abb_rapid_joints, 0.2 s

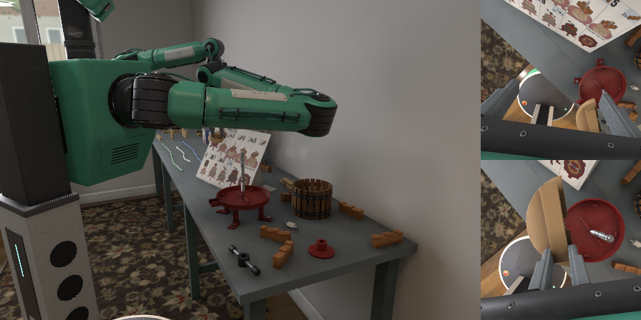R joints 78 49 -64 139 84 -100 61, 416 -165 317, 23 11 -97, 43 -90 0, 21. L joints 106 11 -88 83 -75 97 -106, 577 -42 410, 0 0 -100, 0 -100 0, 110. Torso joints 636. Base. Camera -437 -819 512, 81 53 -27, 54 -84 -3
T_ROB_R: MoveAbsJ [78.3,49.0,-63.8,139.4,84.4,-100.2,60.9], vmax, fine, tool0;
T_ROB_R: g_MoveTo 21.2;
T_ROB_L: MoveAbsJ [106.5,10.7,-87.7,83.1,-74.6,97.2,-106.3], vmax, fine, tool0;
T_ROB_L: g_MoveTo 110.0;
Set_torso [636.3];
Set_base [0.0,0.0,0.0];

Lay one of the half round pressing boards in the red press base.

T_ROB_R: MoveAbsJ [73.6,53.6,-64.5,142.0,81.8,-95.5,49.9], vmax, fine, tool0;
T_ROB_R: g_MoveTo 0.3;
Set_base [-0.2,0.0,0.0];
